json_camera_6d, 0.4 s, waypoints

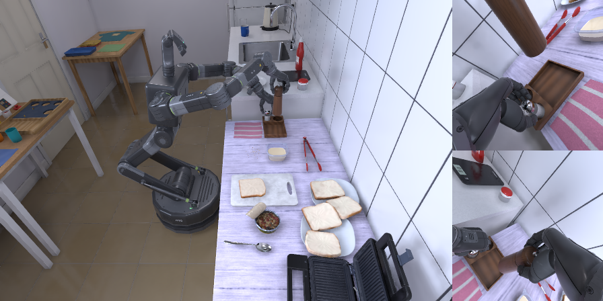R 280 -322 1446, 6 78 63, 94 -26 23, 38, tips 16 20 124, 21 73 125, 3 73 125, -12 66 122, -27 69 110. L 255 -236 1663, 7 78 62, -93 -18 32, 36, tips 15 -21 124, 21 -72 126, 4 -72 125, -12 -72 122, -28 -74 109. Base. Camera 953, -7 -78 -62
{"right": {"position": [0.280, -0.322, 1.446], "rotation": [-0.339, -0.574, 0.745, 0.939, -0.260, 0.227], "gripper": 0.038, "thumb": [0.016, 0.020, 0.124], "index": [0.021, 0.073, 0.125], "middle": [0.003, 0.073, 0.125], "ring": [-0.012, 0.066, 0.122], "little": [-0.027, 0.069, 0.110]}, "left": {"position": [0.255, -0.236, 1.663], "rotation": [-0.360, 0.602, -0.713, -0.931, -0.176, 0.321], "gripper": 0.036, "thumb": [0.015, -0.021, 0.124], "index": [0.021, -0.072, 0.126], "middle": [0.004, -0.072, 0.125], "ring": [-0.012, -0.072, 0.122], "little": [-0.028, -0.074, 0.109]}, "base": [0.000, 0.000, 0.000]}

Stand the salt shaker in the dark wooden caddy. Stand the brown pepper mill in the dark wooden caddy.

{"right": {"position": [0.280, -0.323, 1.446], "rotation": [-0.331, -0.574, 0.749, 0.941, -0.256, 0.220], "gripper": 0.023, "thumb": [0.019, 0.052, 0.114], "index": [0.020, 0.053, 0.120], "middle": [0.005, 0.060, 0.121], "ring": [-0.012, 0.068, 0.122], "little": [-0.027, 0.069, 0.110]}, "left": {"position": [0.255, -0.244, 1.657], "rotation": [-0.365, 0.606, -0.707, -0.928, -0.177, 0.328], "gripper": 0.035, "thumb": [0.015, -0.022, 0.124], "index": [0.021, -0.072, 0.126], "middle": [0.004, -0.071, 0.125], "ring": [-0.012, -0.072, 0.122], "little": [-0.028, -0.074, 0.109]}, "base": [0.000, 0.000, 0.000]}
